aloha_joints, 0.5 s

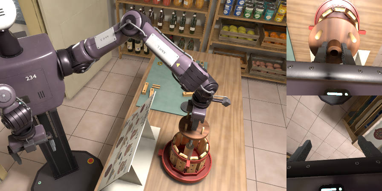R joints 153 13 -126 131 -37 36 -154, 323 -35 1097, 0 0 -100, 0 100 0, 110. L joints -34 137 3 70 -65 48 -35, 492 554 1126, -1 0 -100, 73 -68 -1, 32. Torso joints 782. Base. Camera 913 80 1856, -63 35 -70, 47 88 2
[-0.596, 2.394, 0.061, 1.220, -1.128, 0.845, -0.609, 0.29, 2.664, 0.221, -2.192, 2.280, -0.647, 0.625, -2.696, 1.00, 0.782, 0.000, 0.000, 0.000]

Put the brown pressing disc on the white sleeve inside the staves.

[-0.639, 2.405, 0.087, 1.197, -1.106, 0.847, -0.584, 0.00, 2.664, 0.222, -2.193, 2.280, -0.647, 0.625, -2.696, 1.00, 0.782, 0.000, 0.000, 0.000]
